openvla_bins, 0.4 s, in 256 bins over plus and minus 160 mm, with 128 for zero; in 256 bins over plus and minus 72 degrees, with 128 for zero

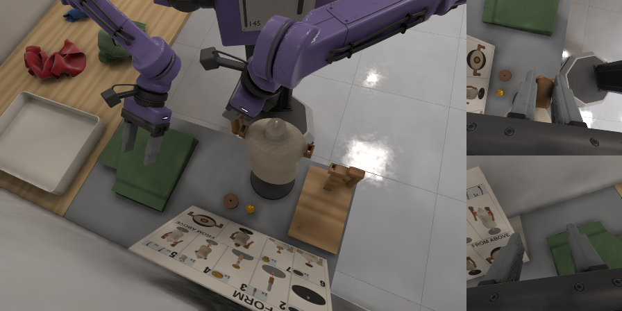R -218 -7 598, -32 87 39, -85 -44 29, 58. L 0 -97 535, -33 18 92, 38 -87 31, 23. Base. Camera 1559, -12 -38 -92

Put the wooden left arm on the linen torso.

128 128 128 128 128 128 156 128 133 130 128 128 128 1 128 128 128
